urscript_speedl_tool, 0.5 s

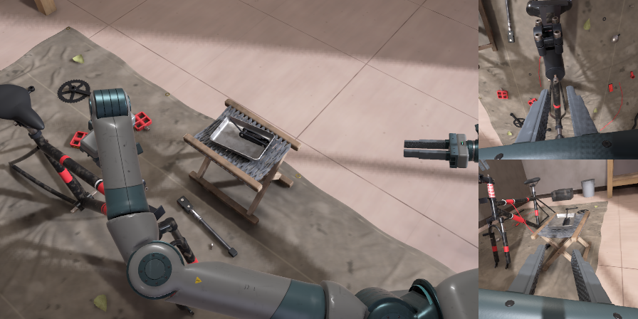R 534 1161 878, -94 26 23, 31 33 89, 45. L -323 950 682, -26 95 18, -56 0 -83, 29. Camera 1596, 1 81 58, 100 -1 0

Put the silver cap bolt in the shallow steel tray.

speedl(in_tool([0.000, 0.000, 0.000, 0.00, 0.00, 0.00]), a=5) # right
rq_move(166) # right
speedl(in_tool([0.019, -0.003, 0.061, 0.01, 0.00, 0.01]), a=5) # left
rq_move(207) # left
